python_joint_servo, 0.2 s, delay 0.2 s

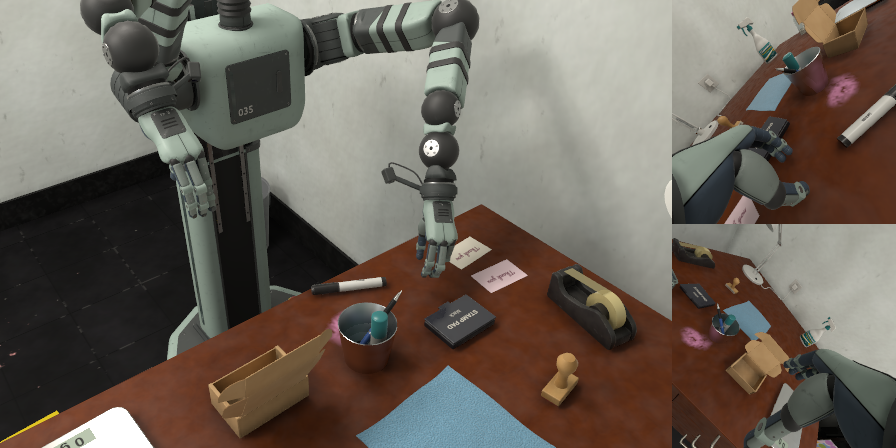R joints 165 -16 -49 110 -51 -25 0, 466 -314 294, 0 0 -100, 100 0 0, 81, tips 13 -10 103, 18 89 104, 3 90 105, -11 90 102. L joints 112 27 55 95 30 2 -42, 570 58 42, -7 -16 -98, -90 43 -1, 37, tips 13 -14 104, 20 -64 105, 5 -64 105, -8 -34 56. Torso joints 696. Camera 1199 -613 802, -64 48 -60, 60 80 0
right.servo_j([2.875, -0.273, -0.862, 1.915, -0.896, -0.436, 0.008])
right.gripper.move(0.081)
right.move_thumb(0.013, -0.010, 0.103)
right.move_index(0.018, 0.089, 0.104)
right.move_middle(0.003, 0.090, 0.105)
right.move_ring(-0.011, 0.090, 0.102)
left.servo_j([1.955, 0.475, 0.959, 1.654, 0.522, 0.038, -0.737])
left.gripper.move(0.037)
left.move_thumb(0.013, -0.014, 0.104)
left.move_index(0.020, -0.064, 0.105)
left.move_middle(0.005, -0.064, 0.105)
left.move_ring(-0.008, -0.034, 0.056)
torso.move(0.696)

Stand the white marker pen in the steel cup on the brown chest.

left.servo_j([1.962, 0.470, 0.964, 1.669, 0.530, 0.048, -0.721])
left.move_thumb(0.013, -0.014, 0.105)
left.move_index(0.020, -0.063, 0.105)
left.move_middle(0.005, -0.065, 0.105)
left.move_ring(-0.008, -0.034, 0.055)
